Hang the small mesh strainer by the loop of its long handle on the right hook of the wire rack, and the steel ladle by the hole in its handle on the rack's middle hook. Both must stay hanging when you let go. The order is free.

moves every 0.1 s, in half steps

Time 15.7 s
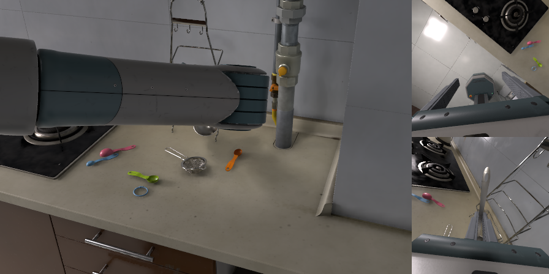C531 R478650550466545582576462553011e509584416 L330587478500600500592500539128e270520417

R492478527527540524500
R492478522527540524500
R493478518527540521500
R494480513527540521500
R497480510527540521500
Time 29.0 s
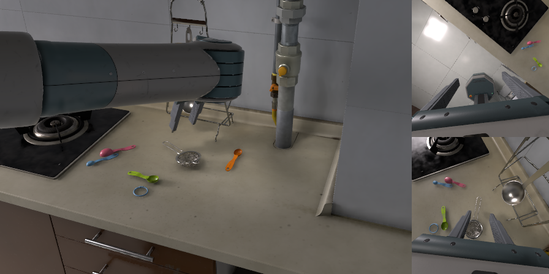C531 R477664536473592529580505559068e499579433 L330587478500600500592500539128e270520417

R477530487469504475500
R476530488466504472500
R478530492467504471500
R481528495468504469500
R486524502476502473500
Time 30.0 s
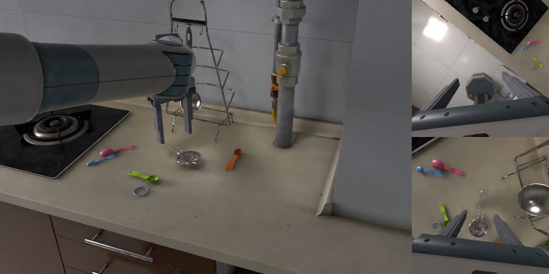C531 R472673535500600500583500556080e477586452 L330587478500600500592500539128e270520417

hold
hold
R501516498500500500462
R503534500500498500500
R503550500
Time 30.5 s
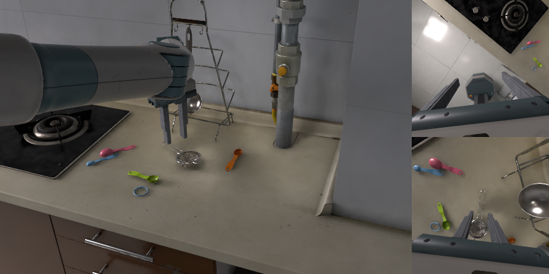C531 R472676536500600500583500556042e476587452 L330587478500600500592500539128e270520417

R501554498
R501550498
R500544497
R501536496
R498532496
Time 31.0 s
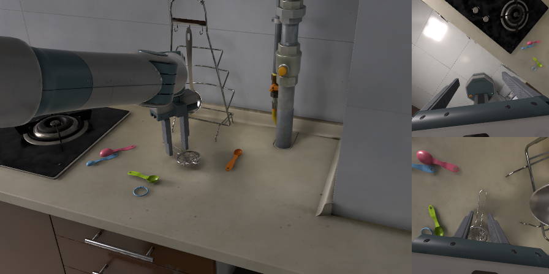C531 R472686536500600499582500557042e469592455 L330587478500600500592500539128e270520417

R499520494
R498510496
hold
hold
hold
R498496496503500500471
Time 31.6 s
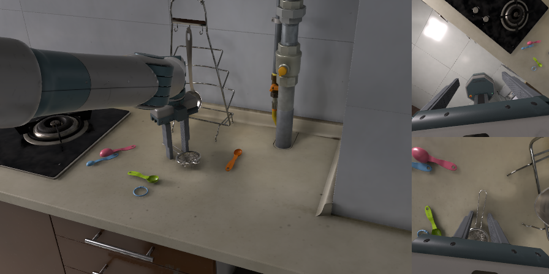C531 R473689536500600500582500557042e467593455 L330587478500600500592500539128e270520417

hold
hold
R499496494500500500500
hold
R497496495500500500496
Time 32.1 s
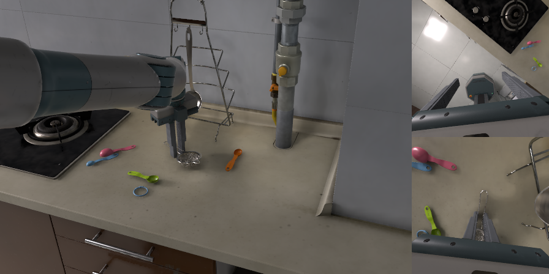C531 R473689536500600500582500557016e468593455 L330587478500600500592500539128e270520417

hold
R498496496500500500500
hold
hold
hold
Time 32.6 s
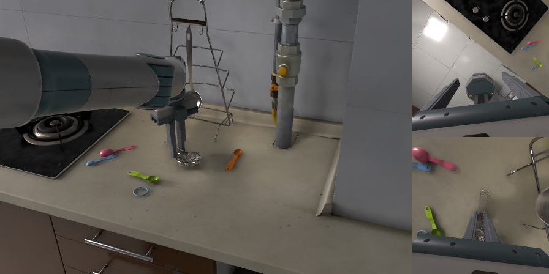C531 R472689536500600500582500557016e468593455 L330587478500600500592500539128e270520417

hold
R498472496
R498448496502500501500
R503420497508500509500
R506406499516502518500
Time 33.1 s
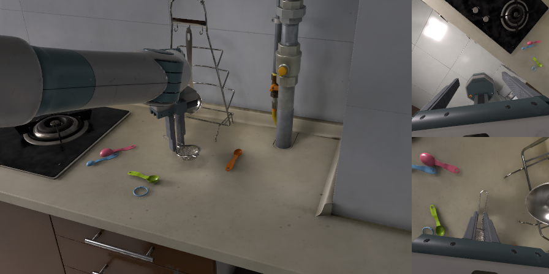C531 R473682536499600502582500557016e473590453 L330587478500600500592500539128e270520417

R508408499523502529500
R512414502529502534500
R513428503535502536500
R513436506538504536500
R515446507539504534500
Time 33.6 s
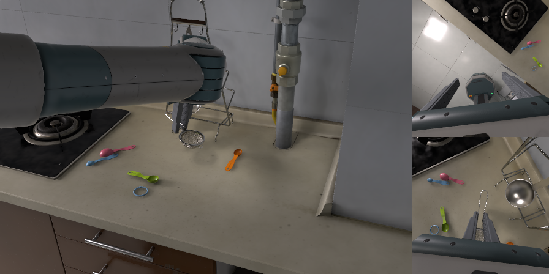C531 R475667537478595523583506556016e492583440 L330587478500600500592500539128e270520417

R515452510541504533500
R517458511542506531500
R520462513543508529500
R522466515544510525500
R523468516545512524500
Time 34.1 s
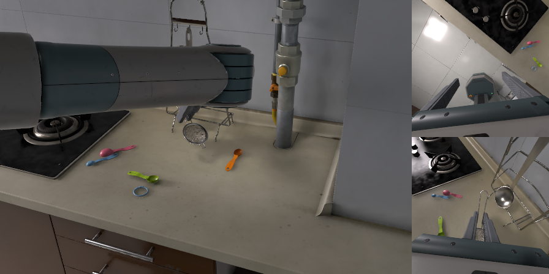C531 R479660540462579549584507554016e504579427 L330587478500600500592500539128e270520417

R525470517546516519500
R526470518546520516500
R529470518544524512500
R529470518542526508500
R529466515539530506500
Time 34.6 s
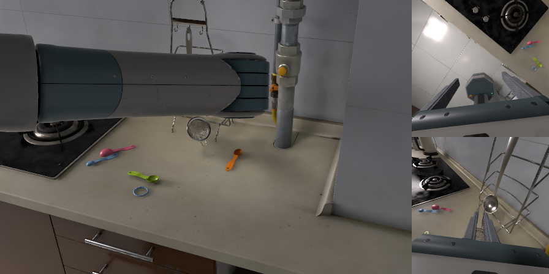C531 R484655545464556574590501543016e510580417 L330587478500600500592500539128e270520417

R528464513537534504500
R528458510536536503500
R526454506536538500500
R526448503534540499500
R523446500534540499500
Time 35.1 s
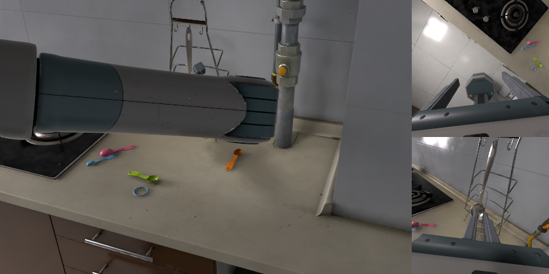C531 R489647547485536592598494519016e512586409 L330587478500600500592500539128e270520417

R520442498534540499500
R517442498532540498500
R516440500531540499500
R512440502530542498500
R508444506528542500500
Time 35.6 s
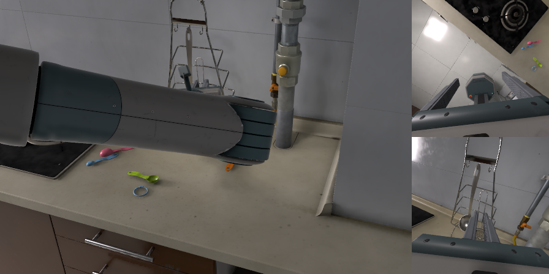C531 R493636548511516598599492490016e510593405 L330587478500600500592500539128e270520417

R503444512528542500500
R495450522527542501500
R488456531526542503500
R482464535523536503500
R481472531519530502500
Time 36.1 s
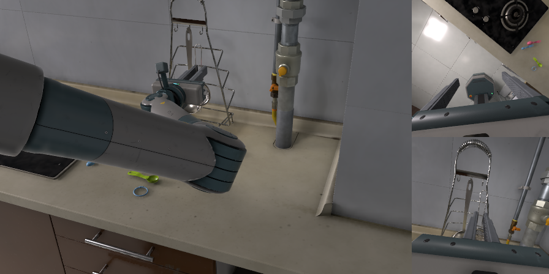C531 R492628553538500593593498462016e498610411 L330587478500600500592500539128e270520417

R485482519
hold
hold
hold
R500496497
